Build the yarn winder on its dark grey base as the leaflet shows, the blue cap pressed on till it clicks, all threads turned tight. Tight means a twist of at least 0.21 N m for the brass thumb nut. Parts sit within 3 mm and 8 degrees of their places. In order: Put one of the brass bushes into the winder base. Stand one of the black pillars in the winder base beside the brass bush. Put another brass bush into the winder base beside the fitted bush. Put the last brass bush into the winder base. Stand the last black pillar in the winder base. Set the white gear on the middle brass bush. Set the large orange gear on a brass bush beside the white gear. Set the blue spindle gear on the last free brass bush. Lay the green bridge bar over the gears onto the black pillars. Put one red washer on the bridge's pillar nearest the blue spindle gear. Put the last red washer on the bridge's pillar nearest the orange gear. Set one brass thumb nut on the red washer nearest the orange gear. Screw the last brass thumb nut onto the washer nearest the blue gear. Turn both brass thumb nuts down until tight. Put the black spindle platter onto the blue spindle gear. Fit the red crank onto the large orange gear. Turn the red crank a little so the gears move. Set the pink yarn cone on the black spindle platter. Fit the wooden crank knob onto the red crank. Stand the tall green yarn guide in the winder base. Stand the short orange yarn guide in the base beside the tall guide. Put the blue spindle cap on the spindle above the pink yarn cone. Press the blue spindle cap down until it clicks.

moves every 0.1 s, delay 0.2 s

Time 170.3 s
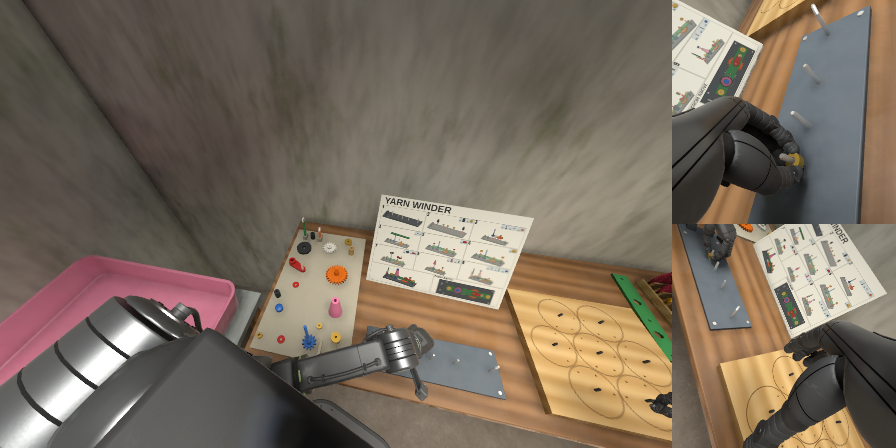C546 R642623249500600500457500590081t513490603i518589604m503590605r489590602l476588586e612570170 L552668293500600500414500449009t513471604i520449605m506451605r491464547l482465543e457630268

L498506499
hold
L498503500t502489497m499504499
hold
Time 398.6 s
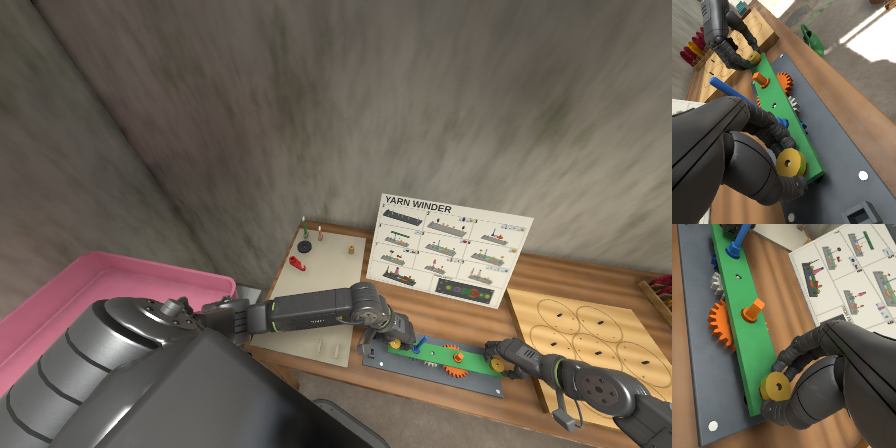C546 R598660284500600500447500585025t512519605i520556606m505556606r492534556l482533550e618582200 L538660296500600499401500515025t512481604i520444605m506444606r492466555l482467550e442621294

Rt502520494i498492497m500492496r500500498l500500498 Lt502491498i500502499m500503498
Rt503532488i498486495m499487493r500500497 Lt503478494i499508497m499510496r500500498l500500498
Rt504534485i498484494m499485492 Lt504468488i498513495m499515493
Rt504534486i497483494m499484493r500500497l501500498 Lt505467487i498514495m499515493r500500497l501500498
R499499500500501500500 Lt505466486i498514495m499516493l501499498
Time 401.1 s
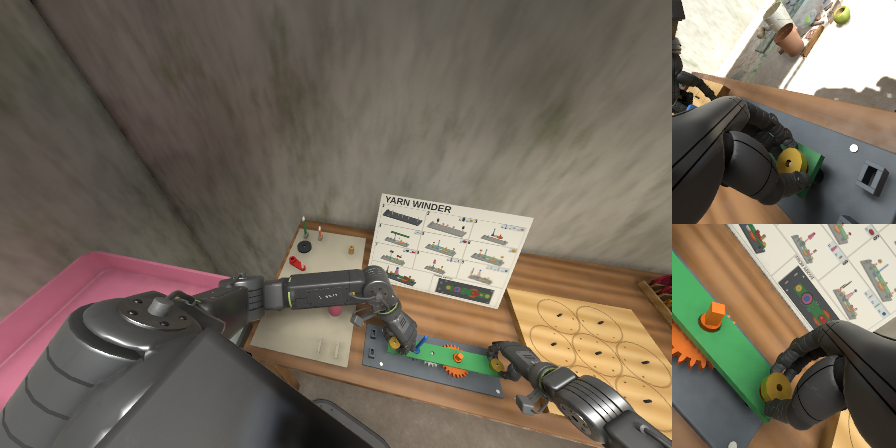C546 R598660284500600500499500600021t509521604i520554605m506555605r492536547l482535543e616586194 L538660296500600500423500564020t515480604i521447605m504447605r491464547l482465543e449615305

R499500500500493500500t507517495i499492497m499492497 L500499500500493499500t497484496i499507498m500506498
Rt499500500i501500500m500501500 Lt501500500i499500500m500501500
Rt498499500i501501500 Lt500501500i500499500m500499500
Rt499499500i500502500m501502500 Lt500501500i500498500m500498500
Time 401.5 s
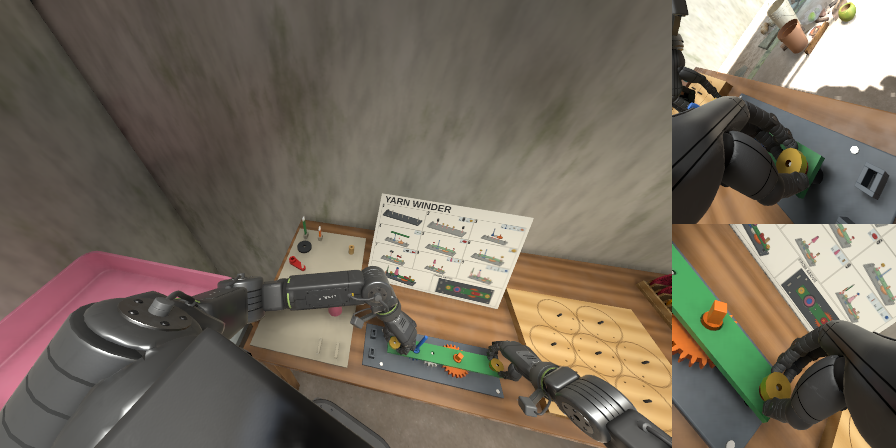C546 R598660284500600500493500600022t510520604i520554605m505555605r492536547l482535543e616585195 L538660296500600500420500560022t514480605i521446605m504446605r491464547l482465543e448616305

Rt500499500i499502500m500502500 Lt499501500i500498500m500498500
Rt500498499i499503500m500503500 Lt500502500i500497500m500497500
Rt502498500i500504500m500503500r500499503l500499501 Lt500503499i500497500m500497500
Rt503500500m500502500l500498505
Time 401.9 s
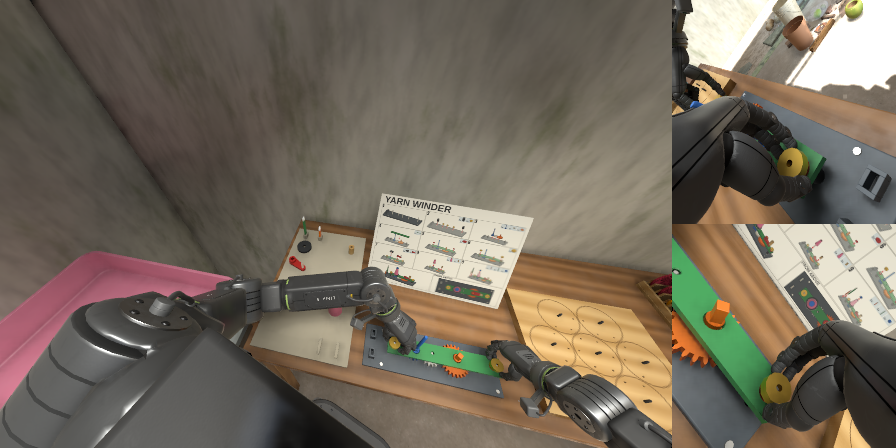C546 R598660284500600500492500600028t509517604i520557605m506558605r492536547l482535543e616585195 L538660296500600500419500559028t515483605i521443605m504444605r491464547l482465543e447616304

R498499499500492500500t503501500i500502500r500498504l500499503 L499500499500491500500t499500500m500498500r500502502l500500502
R499499498500479500500t502502500r500499504 L499500499500478500500t498498500i499499500r500501503l500501502
R500499498500467500500r500499504l500500501 L499499499500465500500t498497500m501499500r500501506l500502505
R501499499500460500500m499500500r500500504 L499499499500458500500m501499500r500501505l500501503e486520462
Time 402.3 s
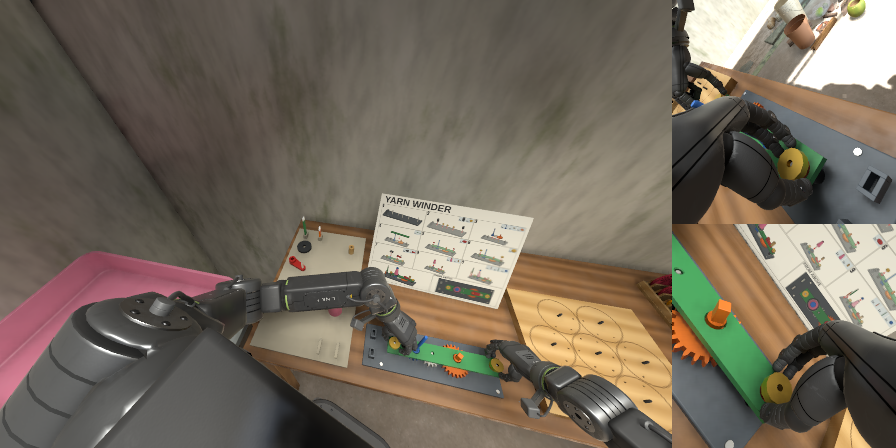C546 R598660284500600499485500599031t512517604i520560605m506560605r492534552l482533546e617584195 L538660296500600500415500553031t514484604i521441605m504441605r491465549l482466544e446616303

R500498500501466500500r500500502 L499499499500463500500t499498500r500500503
R499497501501477500500l501500503 L499499499500475499500r500500502l501500501e495516469
L499499500l501500501
Lt500498500l501500501
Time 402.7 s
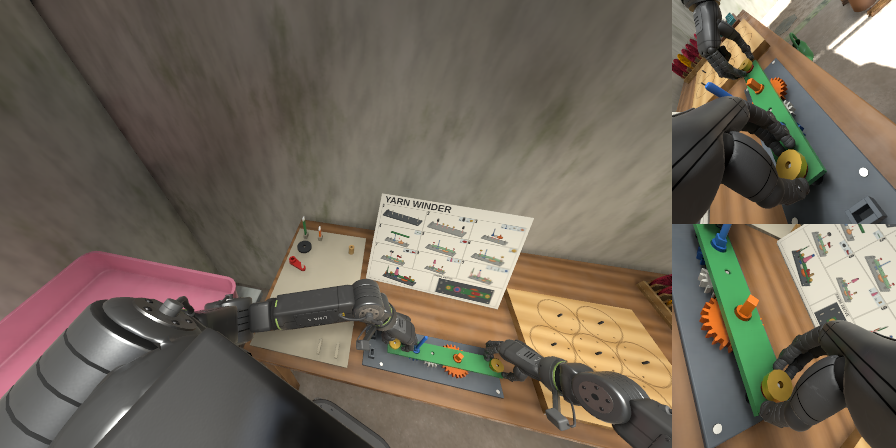C546 R599660284500600500451500587030t512518604i520560605m505560605r492534555l482533548e619581200 L538660296500600500401500516030t512483604i520440605m505440605r491466554l482467547e443622293

Ll500500501
R499500500 Lt501497500l500500501
hold
hold
hold
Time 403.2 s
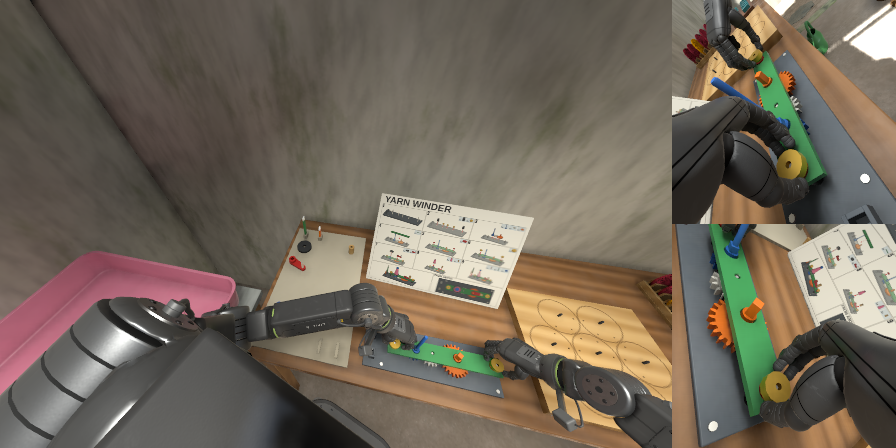C546 R598660284500600500448500585030t512518604i520560605m505560605r492534555l482533550e619581200 L539660296501600500401501512030t513482605i520440605m505440605r491466555l482467549e442623291

Lt501497500
R499499499
R499499498 L499499498
Lt501497500
hold
R498499499
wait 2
Lt501496499
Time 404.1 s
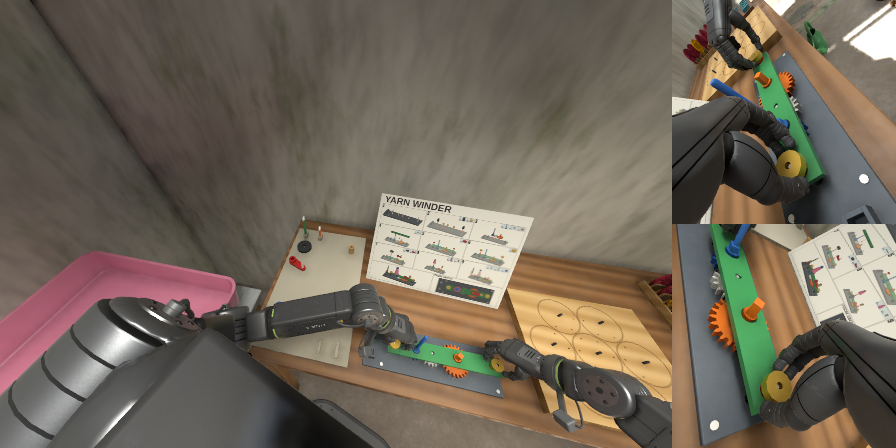C546 R598660284500600500448500585030t512518604i520560605m505560605r492534555l482533550e619581200 L538660296501600500401501512030t513482605i520440605m505440605r491466555l482467549e442623291

Rt500503500i500497500m500497500
Rt500505500i500495500m500495500
Ri500495500
Rt500499500i500495500m501500500
Rt501507498i500497499m500496498
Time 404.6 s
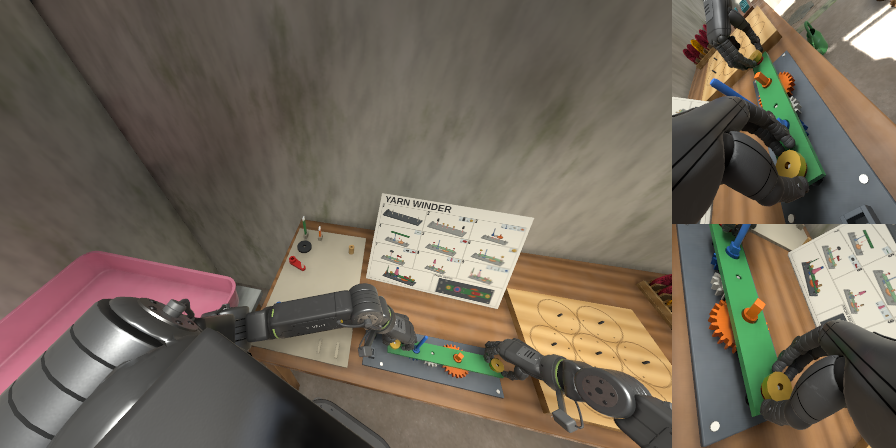C546 R598660284500600500448500585025t512519605i520556606m505557606r492534555l482533550e619581200 L538660296501600500401501512029t513482605i520440605m505440605r491466555l482467549e442623291

Rt502521494i499491497m500490496r500500498l500500498
Rt503530489i498487495m499486494
Rt502524492i498490497m499489496r500500497
R499499500500501500500i498489497m499488496l500500498
R499498501501506500500r500500498
R499499502501511500500r500500498l501500498
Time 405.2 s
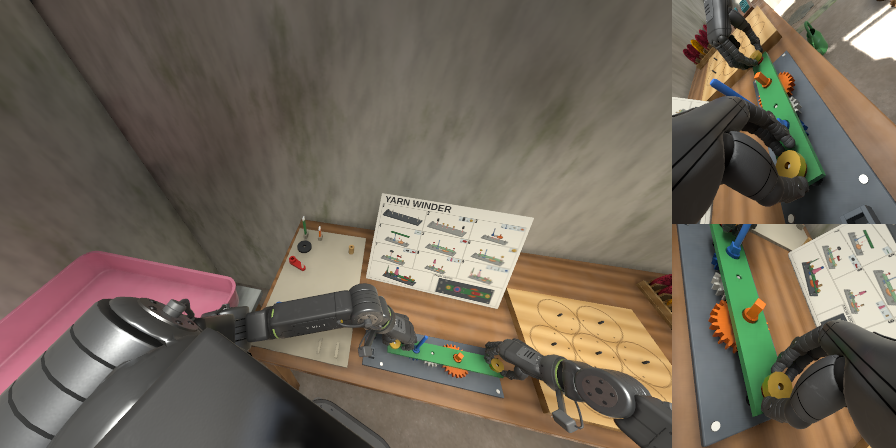C546 R598660283500600500448500585022t513522604i520555605m504556605r492534552l482533547e619581200 L538660296501600500401501512029t513482605i520440605m505440605r491466555l482467549e442623291

R499499502501516500500t502525491m500488495r500500498l501501498
R499499502500518500500t503528489i498488495m500486494r500500498
R499499501500519500500t504532487i498486495m500485493r500500498l500500498
R500499501500519500500t506533486m500484493r500501498l500500498 Lt502496499
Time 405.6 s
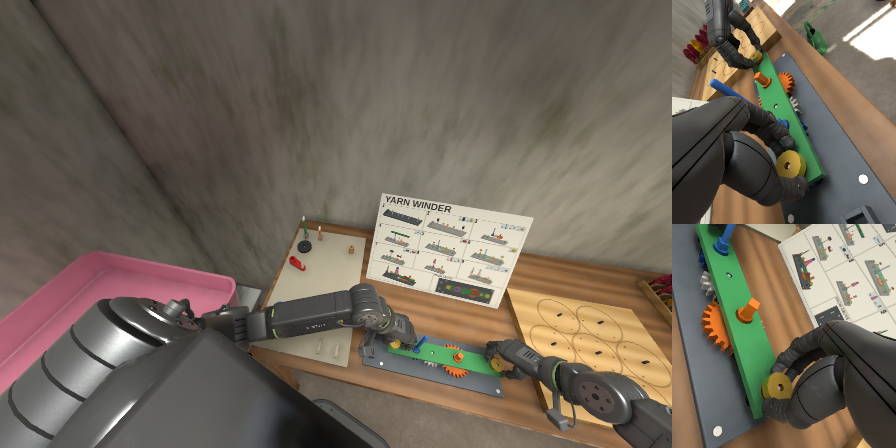C546 R598660284500600500460500591021t511521604i520554605m504556605r492534550l483534545e619581199 L538660296501600500401501512029t512482605i520440605m505440605r491466555l482467549e442623291

R500498501500519500500
R501498502501519500500l500501499
R501499501501519500500
R501499501501519500500t511533485r499501499
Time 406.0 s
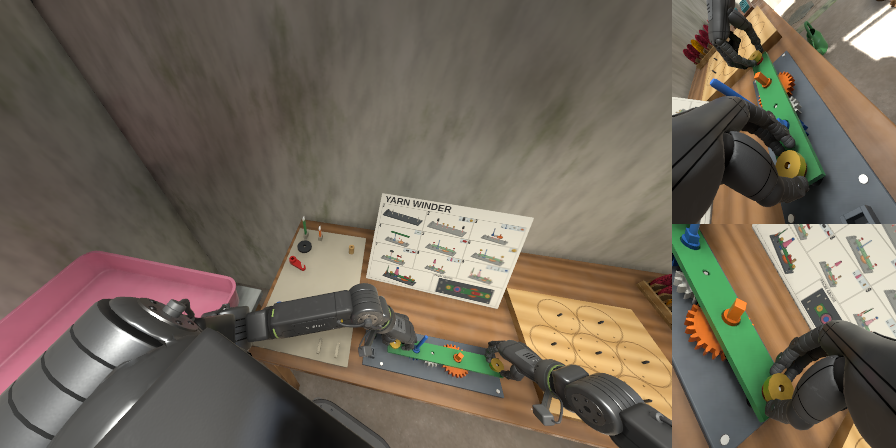C546 R598660284500600499478501598021t508521604i521552605m505556605r492534548l482534543e618582197 L539660296501600500401501512029t513482604i520440605m505440605r491466555l482467549e442623291

R501499501500515499500
R501498501500512499500
R501498501500509499500 Lt501496500
R501499501501508500500t512533485r500501500
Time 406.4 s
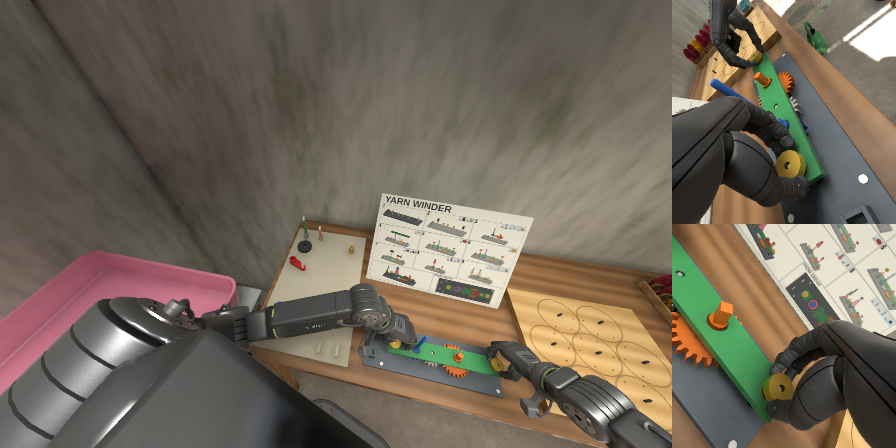C546 R598660284500600500495500600020t508522604i521553605m505556605r491535547l482535543e617585195 L539660296501600500401501512029t513482604i520440605m505440605r491466555l482467549e442623291

R501499501501507500500
R501499501500507500500
R501499501500507500500t513533485m499484492 Lt500496499
R501499501500507500500
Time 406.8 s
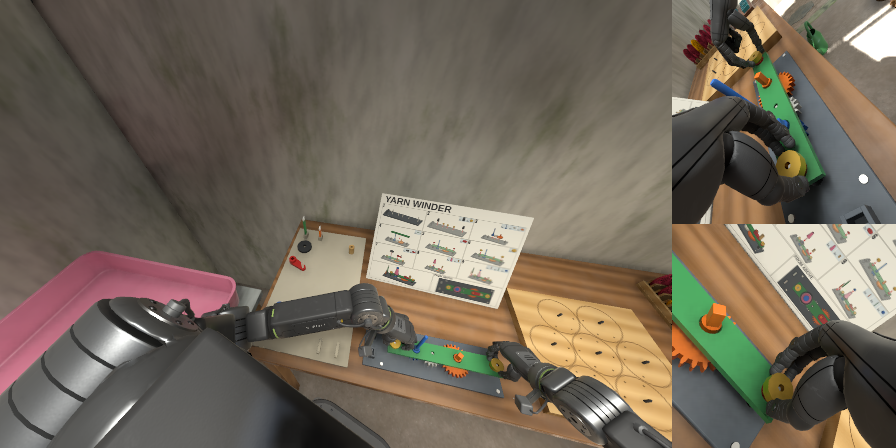C546 R598660284500600500502500600020t508522604i521553605m505556605r492536547l482535543e616586195 L539659296501600500401501512029t513482605i520440605m505440605r491466555l482467549e442623291

R501499501500507500500t514533485i497486494
R501498501500507499500
R500498501500507499500
R500498501500508499500
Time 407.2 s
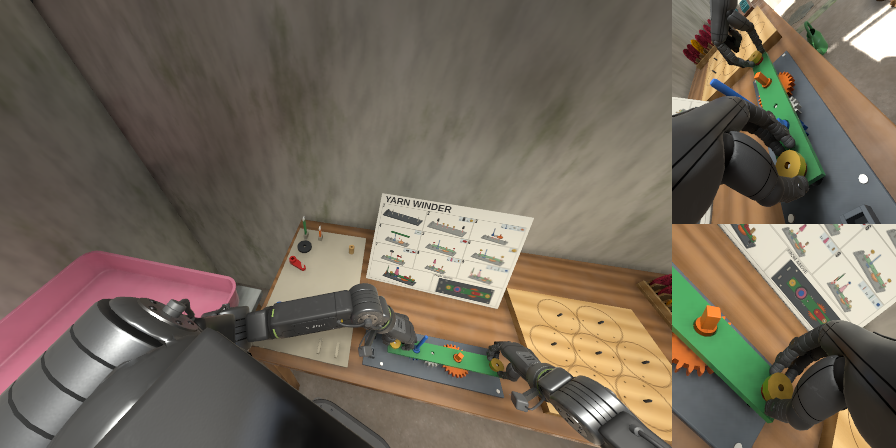C546 R598660284500600500508500600020t510521604i521553605m504555605r492536547l482535543e615587194 L539660296501600500401501512029t513482604i520440605m505440605r491466555l482467549e442623291

R500499501500511500500
R501499501500514500500
R501498501501514500500
R501498500501512500500t513534484m500485493
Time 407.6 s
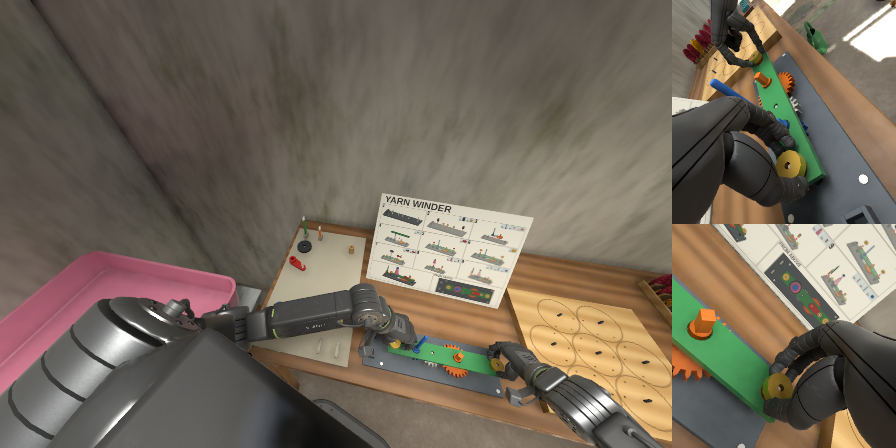C546 R598660284500600500518500598020t510521604i521553605m504555605r492536547l482535543e614589194 L539660296501600500401501512029t513482604i520440605m505440605r491466555l482467549e442623291

R501498500501509500500
R501499500500508500500 Lt500497500
R499499500500499500500
hold
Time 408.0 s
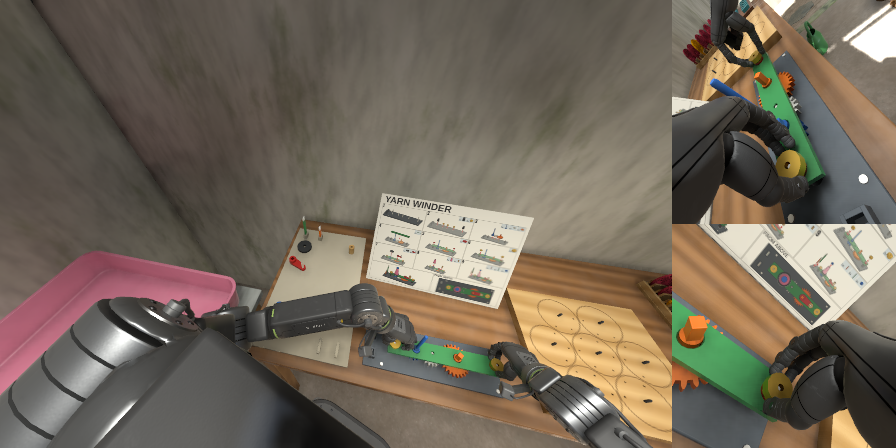C546 R598660284499600500528500596021t512521604i521553605m505556605r492536547l482535543e613591193 L539660296501600500401501512029t513482604i520440605m505440605r491466555l482467549e442623291

Rt500527488i496487495m500483492
Rt491511496i497488496m500484494
R500499495i498487496
R500499496t492507497i499486495m500485494
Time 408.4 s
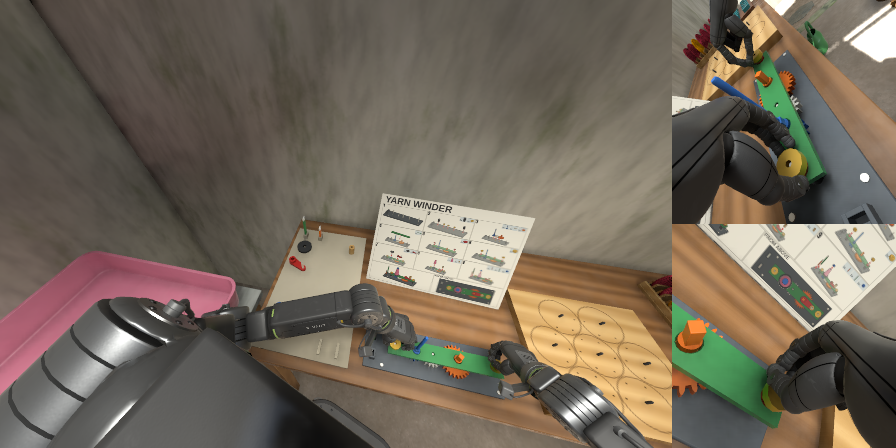C546 R598660284499600500525500597000t525546595i518549604m505551604r492536547l482535543e613590193 L538660295501600500401501512029t514482605i520440605m505440605r491466555l482467549e442623290

R500500499t493509495i499484494m500483492
R500497501i498484494
R499488501t492511495m498483492
R499482499t495511495m499485493l499500500
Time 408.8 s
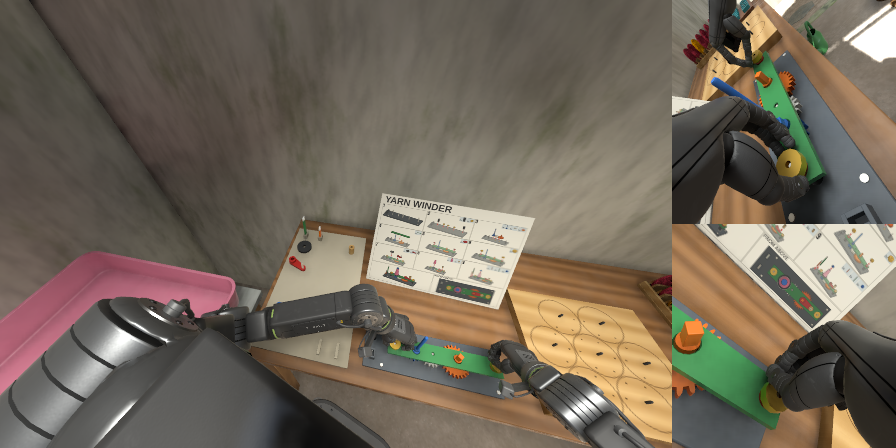C546 R598660285499600500525500597000t525545597i522549605m505549605r492536547l482535543e613591194 L538660295501600500401501512029t513482605i520440605m505440605r491466555l482467549e442623290

R499482498t493500500i499494497m500494496r500500501l500499501
R498489497t492482505i500507500m499507500r500498505l500499502
Rt490472506i501514500m501519504r500498507l500499504
Rm500519504l500499504
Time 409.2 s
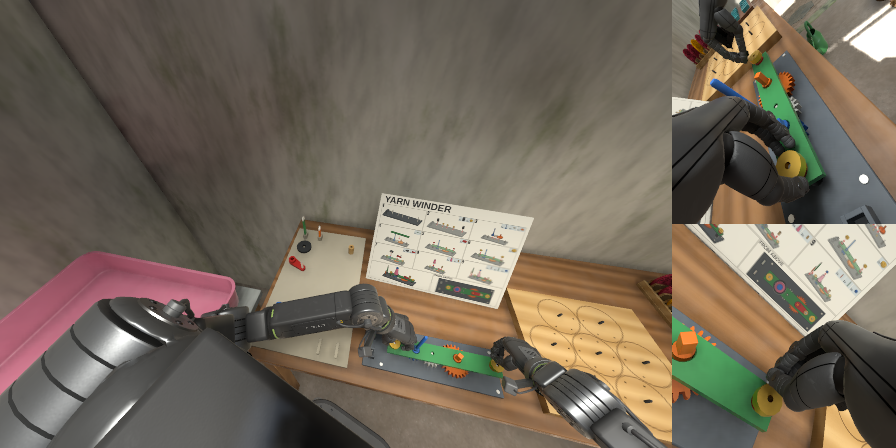C546 R598655286500600500525500597000t521541599i519549605m506543601r492535549l482534544e614589194 L538659296501600500401501512029t512482605i520440605m505440605r491466555l482467549e442623291

Rr500500504
Rm499505500
Rr500500501l501500501 Lt500496499
Rl501500501
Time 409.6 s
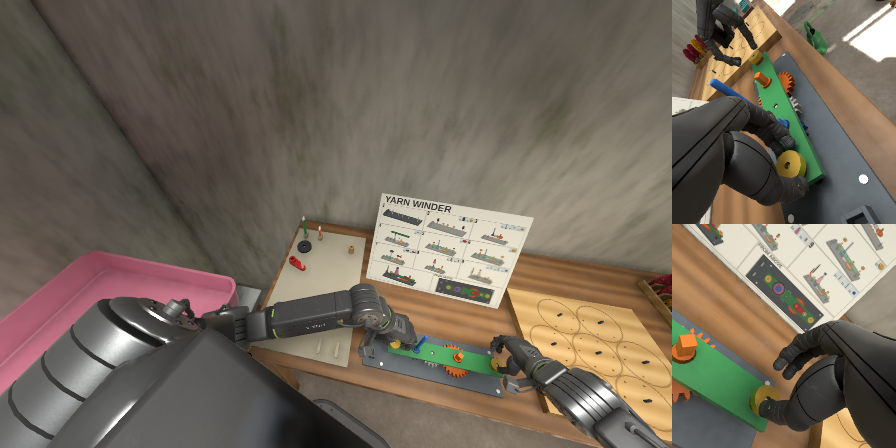C546 R598655286499600500525500597033t513517604i520562605m506562605r492534555l481533548e614589194 L538660296501600500401500512029t513482605i520440605m505440605r491466555l482467549e442623291

Rl501500501
Rl500500502
hold
Lt501496499
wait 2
Lt500499500i500503500m500504500r500501501l501500501
Lt500500501i500505500m500505500
Lm500505500
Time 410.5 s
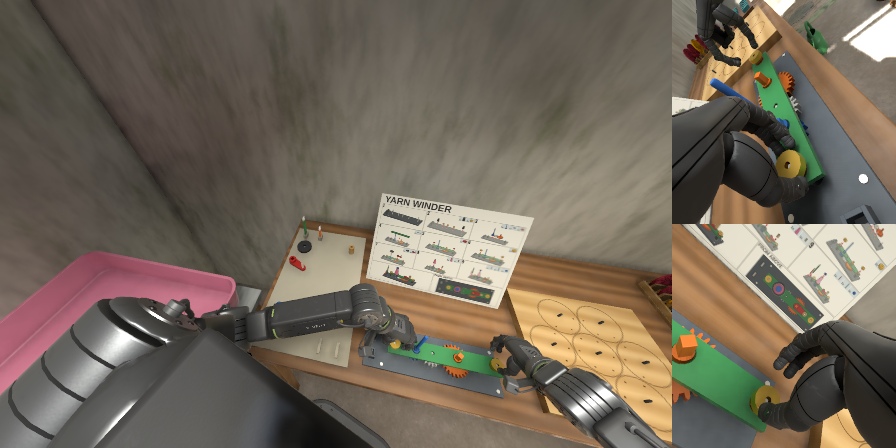C546 R598655286499600500525500597034t513516604i520562605m505562605r492534555l482533550e614589194 L538660296501600500401501512029t513482604i520441605m505440605r491466555l482467549e442623291

Li500505500m500505500
Li500505500m500501500
Lt500499499i500505500
Lt500494499i500501500m500502499
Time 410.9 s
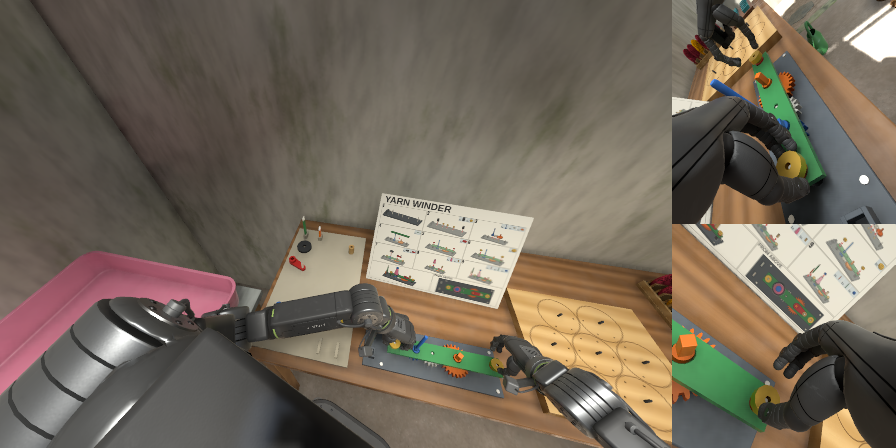C546 R598655286499600500525500597034t513516604i520562605m505562605r492534555l482533550e614589194 L539659296501600500401501512025t513483605i520446605m505445606r491467556l482467550e442623291

Lt501480495i499506497m500509496r500499498l500500499
Lt503472491i498511495m499513494r500500497l500500498
Lm499513495
L499499500500501500500t503474491i498511496r500500498l501500498
L500499500500506500500t503474491i498512496m500513495r500500498l501500498
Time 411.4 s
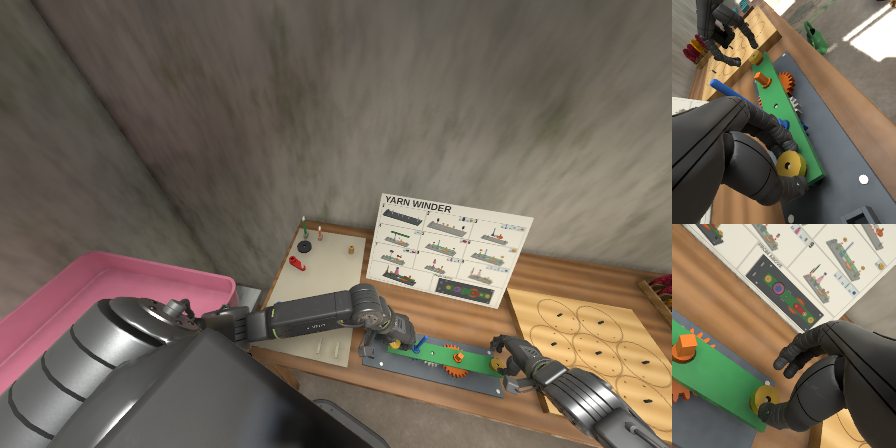C546 R598655286499600500525500597034t513516604i520562605m505562605r492534555l482533550e614589194 L538660296500600500401500512021t513481604i520448605m505446605r491466554l482467548e442623291

L501499500500511500500t503473491m500514494r500500498
L501499499500514500500t503472490i497513495r500500498l500500498
L501499499500516500500t502470489m499514494r500500498l500500498
L501500499500516500500t501467487i497514494m499515493r500500498
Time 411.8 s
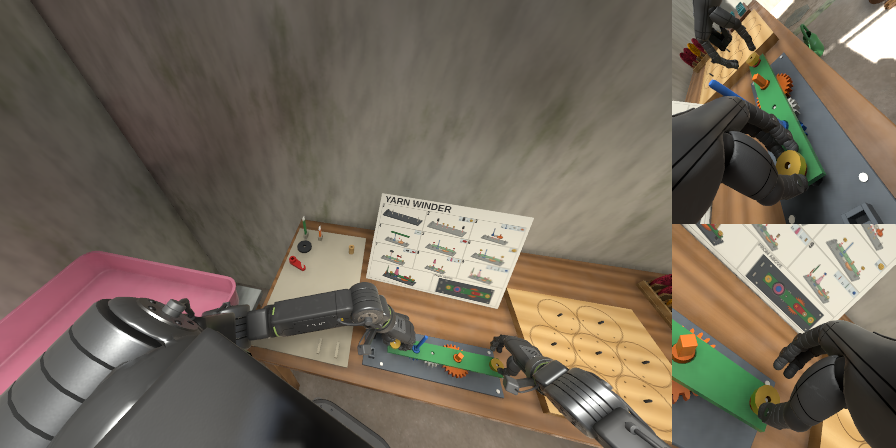C546 R598655286499600500525500597034t513516604i520562605m505562605r492534555l482533550e614589194 L539660296500600500402500519021t514481605i521448605m505446605r492467551l483467546e443622293

L501499499500517499500t501465486i498515494r500499498l500499498
L501499499500517499500r500499498
L500499499500517499500t499465485
L500499499500517500500r500499499l500499499
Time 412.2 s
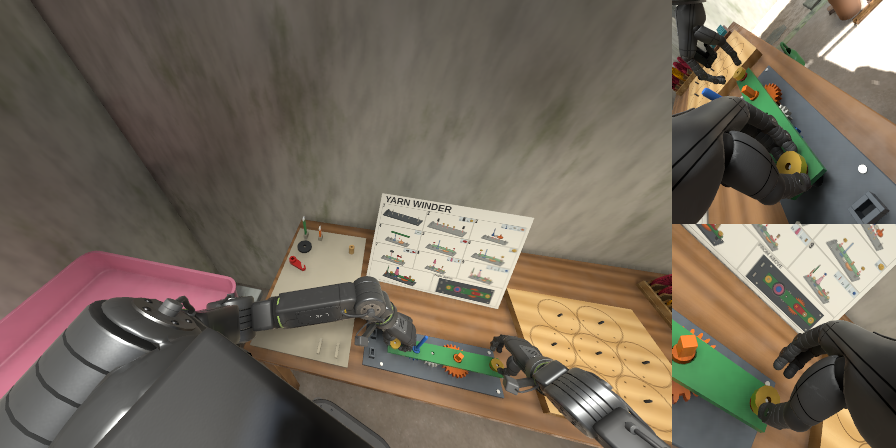C546 R598655286499600500525500597034t513516604i520562605m505562605r492534555l482533550e615589194 L539660296500600500406500535020t516481605i519449605m504448605r492466549l482466544e445620297

L500499499500517500500
L501499499500517500500t495466486r500499499
L500499498500516500500
L500499498500513500500t492466486r500499499
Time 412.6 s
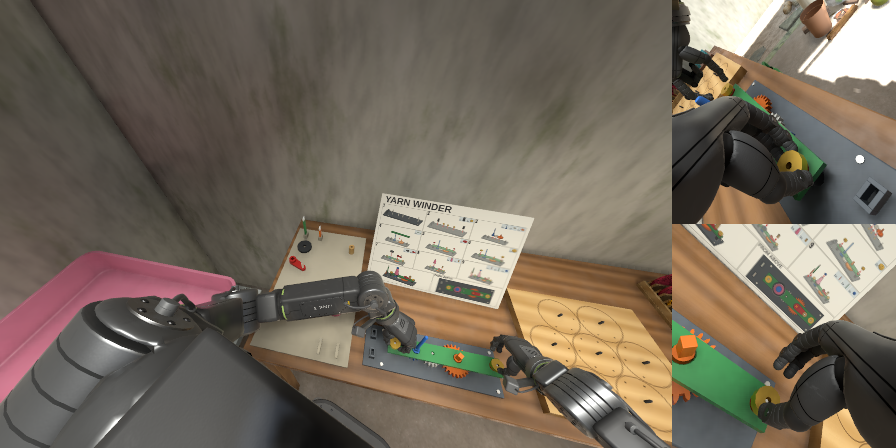C546 R598655286499600500525500597034t513516604i520562605m505562605r492534555l482533550e615589194 L539660296500600500414500551019t519480604i519448605m504448605r492465548l482465543e447618301

L500499498500510499500
L501499499500508499500t491466485
L501499499500507499500e505495508
L501499499500507500500
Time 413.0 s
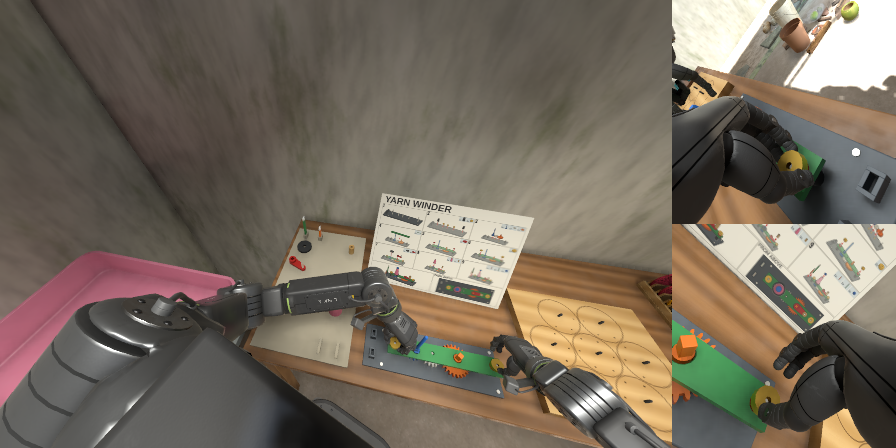C546 R598655286499600500525500597034t513516604i520562605m505562605r492534555l482533550e614589194 L539660296500600500422500562019t519480605i519448605m504448605r492464547l482465543e449617302

L501499499500506500500t489466485e505493510
L501499499500506500500
L501499499500506500500e504493510
L501499499500506499500t488466485
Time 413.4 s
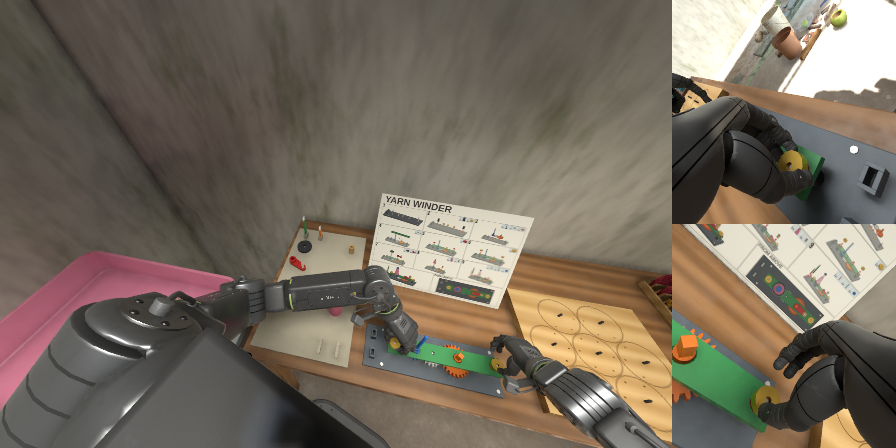C546 R598655286500600500525500597034t513516604i520562605m505562605r492534555l482533550e615589194 L539660296500600500426500567019t519480605i519448605m504448605r492464547l482465543e450615305

L501499499500506500500e505493510
L501499499500507500500
L500500500500499500500e500501498
hold
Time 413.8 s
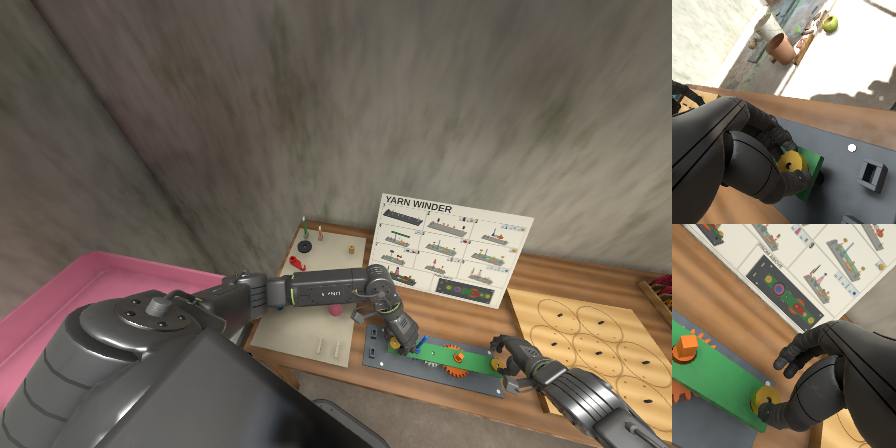C546 R598655286500600500525500597034t513516604i520562605m505562605r492534555l482533550e615589194 L539660296500600500429500571019t518480605i519448605m504448605r492464547l482465543e451614308

hold
hold
hold
L501499499500492500500
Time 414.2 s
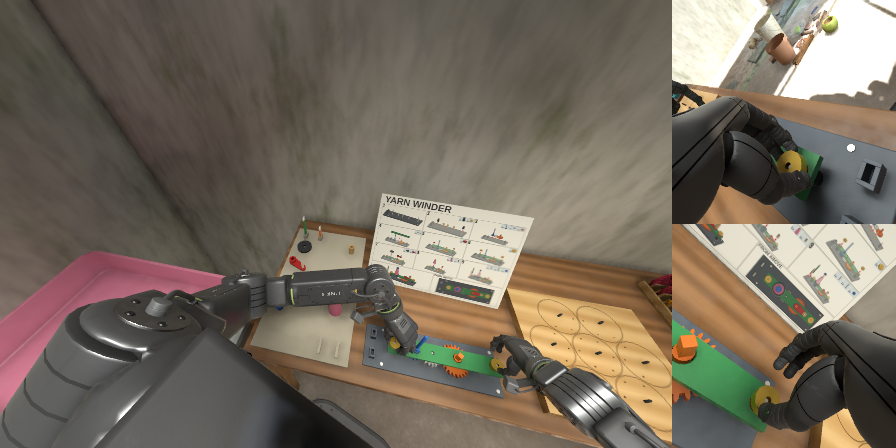C546 R598655286500600500525500597034t513516604i520562605m505562605r492534555l482533550e615589194 L538660296500600500428500569020t516480605i519448605m504447605r492464547l482465543e450614307

L501499499500485500500t494473490i499511496m500511495
L501499499500485500500t496491498i500504499m500504499
Lt501500500i500499500m501500500
Lt501501500i499498500m500499500
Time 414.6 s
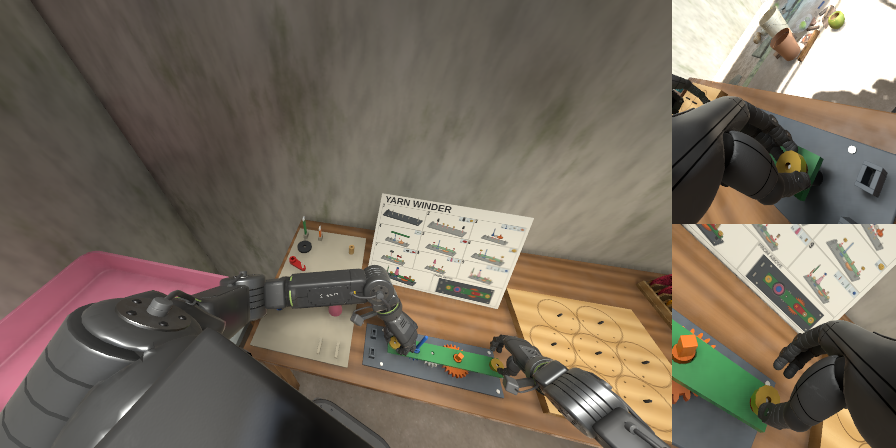C546 R598655286499600500525500597034t513516604i520562605m505562605r492534555l482533550e615589194 L538660296500600500422500563020t516480605i520448605m504447605r492464547l482465543e448615305

L500500500t501501500i499497500m500498500
Li500497500m500498500
Lt499503499i500494500m500494500r500501501l500500501
Lt497503499i500493500m501493500r500502503l501502502
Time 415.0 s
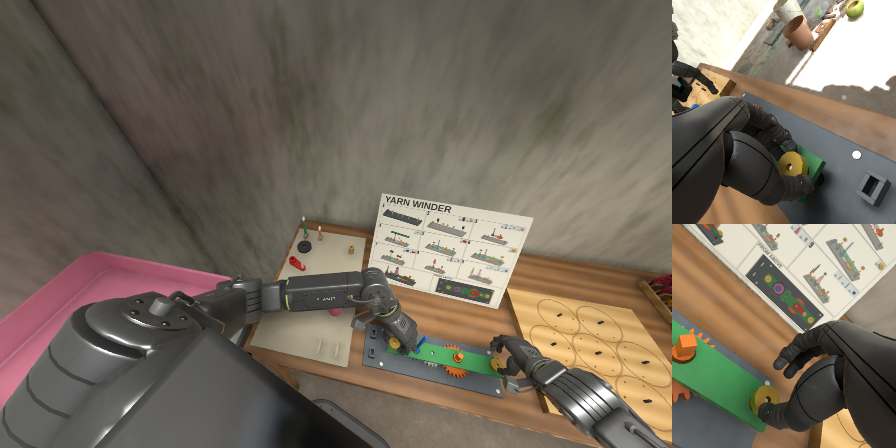C546 R598655286499600500525500597034t513516604i520562605m505562605r492534555l482533550e614589194 L539660296500600500419500558026t517484605i519446605m504445605r492464547l482465543e447616304

Lt496501499r500501505l500502504
Lt497499500r500501504l500501503
Lt498498500
Lr500500502l500500501
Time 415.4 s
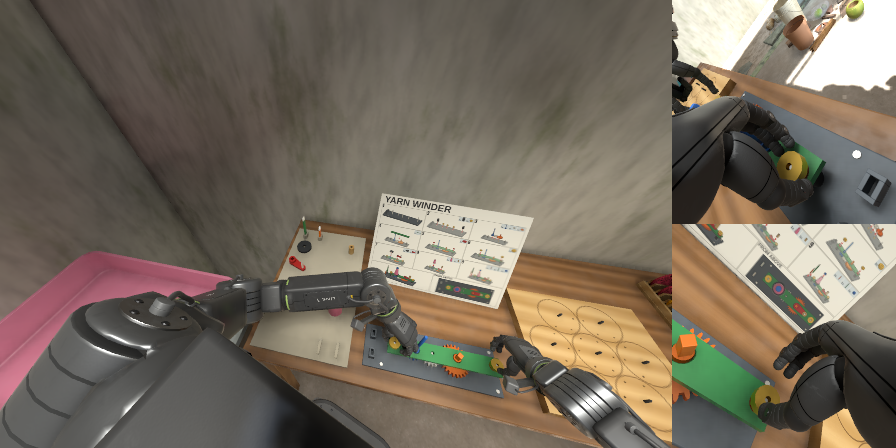C546 R598655286499600500525500597034t513516604i520562605m505562605r492534555l482533550e614589194 L538660296500600500419500558035t514486604i519439605m505438605r492466551l482467546e447616304

Lr500500502l500500501
Lt500498500l500500501
Lr500500502l501500501
Lr500500502l501500503
Lt499498500l500500501
R499499499500498500500t500501500 Ll500500502
R500500496500487500500
R501502493500476499500 Lt499498500
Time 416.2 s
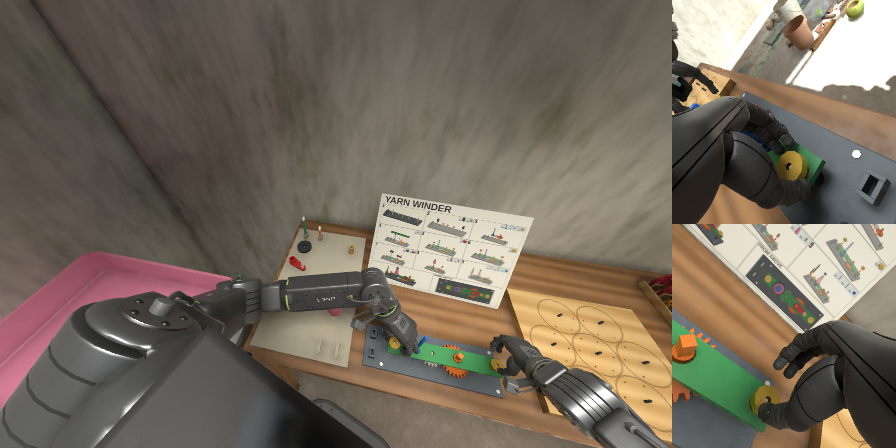C546 R598655286499600500525500597034t513516604i520562605m505562605r492534555l482533550e614589194 L538660296500600500419500558034t513484604i519439605m505438605r492466555l482467549e447616304

R502509493500476499500
R502515495501483499500
R500515497 Lt500497500
R499510499500496500500
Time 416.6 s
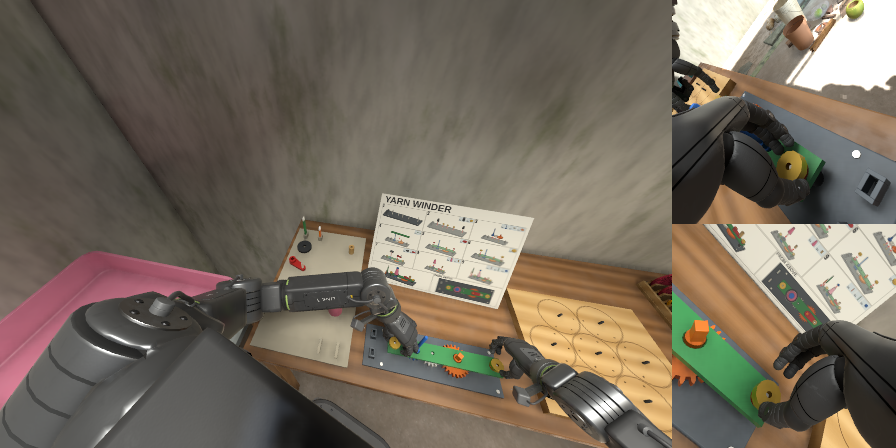C546 R599657284500600500505500600033t513517604i520562605m505562605r492534555l482533550e616585193 L538660296500600500419500558034t512484605i519439605m505438605r492466555l482467550e447616304

hold
hold
hold
hold
